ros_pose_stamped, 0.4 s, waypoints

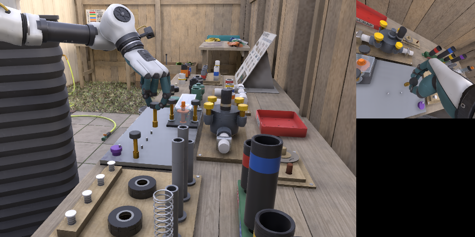R 344 -509 123, 0 0 -100, 54 -84 0, 18, tips 15 28 124, 24 61 126, 7 62 125, -10 43 56, -22 41 51. Base. Camera 127 -1180 326, 36 87 -33, 92 -39 0
pose: {position: {x: 0.3444, y: -0.5094, z: 0.1229}, orientation: {x: -0.960, y: -0.282, z: -0.001, w: 0.001}}
gripper: {position: 0.0184}
thumb: {thumb_x: 0.0153, thumb_y: 0.0283, thumb_z: 0.1240}
index: {index_x: 0.0242, index_y: 0.0610, index_z: 0.1256}
middle: {middle_x: 0.0066, middle_y: 0.0623, middle_z: 0.1253}
ring: {ring_x: -0.0100, ring_y: 0.0425, ring_z: 0.0557}
little: {little_x: -0.0218, little_y: 0.0413, little_z: 0.0509}
base: {forward: 0.0000, left: 0.0000, turn_left: 0.000}

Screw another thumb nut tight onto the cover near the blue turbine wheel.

pose: {position: {x: 0.4890, y: -0.4279, z: 0.1691}, orientation: {x: -0.871, y: -0.492, z: 0.000, w: 0.000}}
gripper: {position: 0.0036}
thumb: {thumb_x: 0.0160, thumb_y: 0.0417, thumb_z: 0.1204}
index: {index_x: 0.0228, index_y: 0.0536, index_z: 0.1234}
middle: {middle_x: 0.0062, middle_y: 0.0545, middle_z: 0.1223}
ring: {ring_x: -0.0105, ring_y: 0.0421, ring_z: 0.0558}
little: {little_x: -0.0214, little_y: 0.0413, little_z: 0.0508}
